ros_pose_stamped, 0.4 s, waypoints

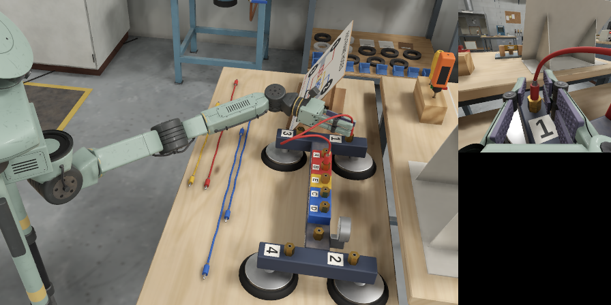R 1074 -114 148, 57 -82 -7, -82 -58 1, 28. Base. Camera 208 -1067 1023, 34 70 -62, 90 -43 1
pose: {position: {x: 1.0744, y: -0.1140, z: 0.1479}, orientation: {x: 0.652, y: -0.334, z: 0.602, w: 0.316}}
gripper: {position: 0.0276}
base: {forward: 0.0000, left: 0.0000, turn_left: 0.000}

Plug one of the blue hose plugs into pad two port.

pose: {position: {x: 1.0189, y: -0.0521, z: 0.1678}, orientation: {x: 0.664, y: -0.326, z: 0.591, w: 0.321}}
